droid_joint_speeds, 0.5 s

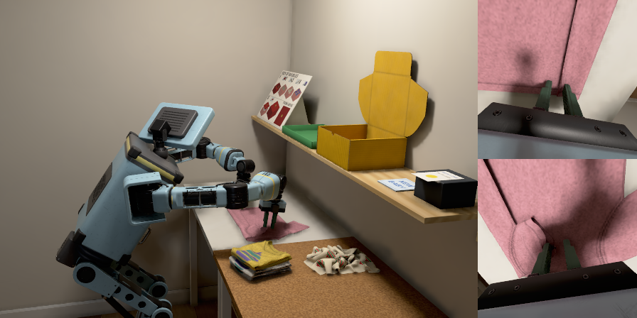R joints 129 22 -98 68 -78 92 -45, 607 -151 825, -15 0 -99, 99 0 -15, 25. L joints 134 24 -104 87 107 -85 -30, 536 106 826, -15 0 -99, -99 1 15, 23. Torso joints 295. Base. Camera -11 -1969 1636, 24 94 -25, 97 -25 1

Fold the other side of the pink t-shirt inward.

[0.02, 0.03, -0.02, 0.09, -0.16, -0.17, 0.06, 0.75, 0.03, 0.01, -0.03, 0.06, -0.19, 0.13, 0.06, 0.77, 0.002, 0.000, 0.000, 0.000]
